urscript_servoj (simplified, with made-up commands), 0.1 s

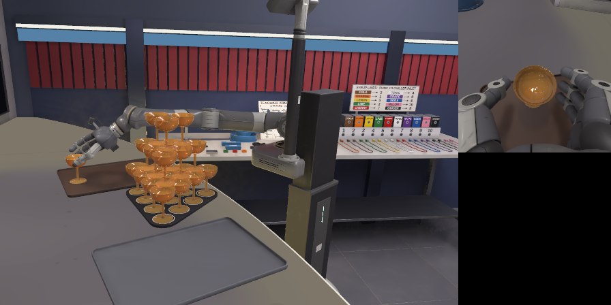R joints -33 90 99 60 72 -58 -38, 487 838 106, 35 74 -58, 91 -42 0, 96, tips 0 -61 176, 30 58 178, 0 59 178, -30 58 178. Torso joints 778. Base. Camera -957 1402 575, 68 -67 -29, -69 -72 3
servoj([-0.5709, 1.5761, 1.7265, 1.0389, 1.2508, -1.0141, -0.6719])
rq_move(94)
set_thumb([0.000, -0.061, 0.176])
set_index([0.030, 0.058, 0.178])
set_middle([0.000, 0.059, 0.178])
set_ring([-0.030, 0.058, 0.178])
set_torso([0.778])
set_base([0.000, 0.000, 0.0000])

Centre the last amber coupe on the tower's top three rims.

servoj([-0.5715, 1.5753, 1.7261, 1.0402, 1.2499, -1.0150, -0.6686])
rq_move(111)
set_thumb([0.000, -0.053, 0.176])
set_index([0.030, 0.049, 0.178])
set_middle([0.000, 0.050, 0.178])
set_ring([-0.030, 0.049, 0.178])
set_base([0.000, 0.000, 0.0004])
